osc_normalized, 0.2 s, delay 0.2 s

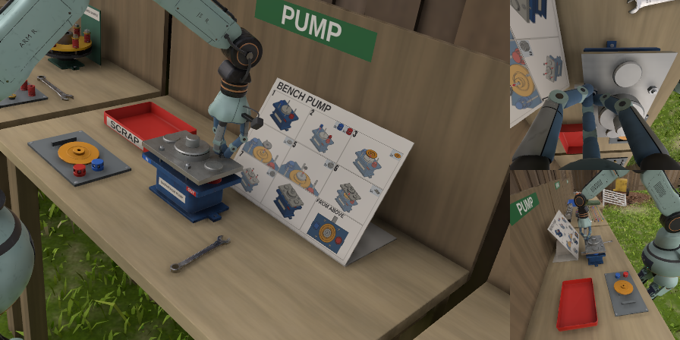R 498 -137 144, -4 5 -100, -86 50 6, 8, tips 0 -11 148, -8 8 143, -8 -10 145. Base. Camera -324 -1022 758, 64 60 -48, 73 -68 12

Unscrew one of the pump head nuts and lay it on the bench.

[0.002, 0.002, 0.026, -0.009, 0.010, -0.114, 1.00, 0.000, -0.017, 0.005, 0.012, 0.022, 0.011, -0.028, 0.001, 0.007, 0.000, 0.000, 0.000]
